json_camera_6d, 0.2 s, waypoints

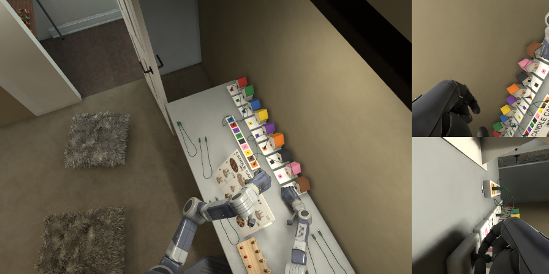R 508 327 1582, 39 -19 90, -76 -61 20, 0, tips 17 37 106, 18 58 110, 6 45 63, -11 43 56, -22 42 51. L 205 171 1087, -14 -22 97, -97 24 -9, 12, tips 18 -28 106, 18 -65 107, 7 -44 75, -10 -41 66, -21 -39 59. Base. Camera 1607, -3 -45 -89
{"right": {"position": [0.508, 0.327, 1.582], "rotation": [-0.514, 0.767, 0.383, -0.764, -0.613, 0.202], "gripper": 0.000, "thumb": [0.017, 0.037, 0.106], "index": [0.018, 0.058, 0.110], "middle": [0.006, 0.045, 0.063], "ring": [-0.011, 0.043, 0.056], "little": [-0.022, 0.042, 0.051]}, "left": {"position": [0.205, 0.171, 1.087], "rotation": [0.216, 0.945, 0.245, -0.966, 0.244, -0.090], "gripper": 0.012, "thumb": [0.018, -0.028, 0.106], "index": [0.018, -0.065, 0.107], "middle": [0.007, -0.044, 0.075], "ring": [-0.010, -0.041, 0.066], "little": [-0.021, -0.039, 0.059]}, "base": [0.000, 0.000, 0.000]}

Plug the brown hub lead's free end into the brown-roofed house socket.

{"right": {"position": [0.508, 0.331, 1.584], "rotation": [-0.514, 0.770, 0.379, -0.765, -0.611, 0.204], "gripper": 0.000, "thumb": [0.018, 0.036, 0.105], "index": [0.019, 0.058, 0.105], "middle": [0.006, 0.043, 0.070], "ring": [-0.010, 0.041, 0.062], "little": [-0.021, 0.040, 0.056]}, "left": {"position": [0.205, 0.170, 1.087], "rotation": [0.216, 0.945, 0.245, -0.966, 0.244, -0.089], "gripper": 0.012, "thumb": [0.018, -0.027, 0.106], "index": [0.018, -0.065, 0.107], "middle": [0.007, -0.044, 0.074], "ring": [-0.011, -0.040, 0.066], "little": [-0.022, -0.039, 0.060]}, "base": [0.000, 0.000, 0.000]}
